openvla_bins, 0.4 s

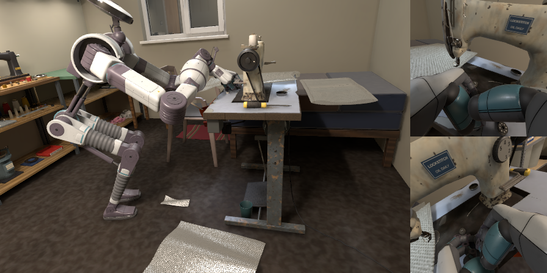R 166 -299 1570, 50 37 78, 54 58 -62, 0, tips 30 55 100, 26 61 154, 8 55 93. L 178 -275 1581, 30 91 -29, -93 21 -30, 7, tips 25 -38 133, 26 -76 135, 9 -56 78. Base. Camera 1132, -8 -92 -39

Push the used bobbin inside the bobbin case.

128 128 128 128 128 128 0 128 128 128 128 128 128 128 128 128 128 128 128 128 128 128 0 128 128 128 128 128 128 128 128 128 128 128 128
